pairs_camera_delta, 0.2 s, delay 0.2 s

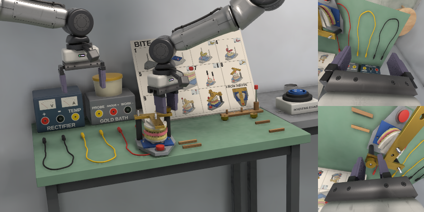R 23 4 1444, 6 96 27, -75 22 -62, 33. L -207 -57 1344, 6 96 26, -95 14 -27, 94. Base. Camera 1337, -6 -96 -26

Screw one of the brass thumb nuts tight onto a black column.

R: position x=+0 y=+1 z=+0 rotation rx=-3.3 ry=-52.9 rz=-14.4 | L: position x=+0 y=+0 z=+0 | base forward=+0 left=+0 turn_left=+0.0
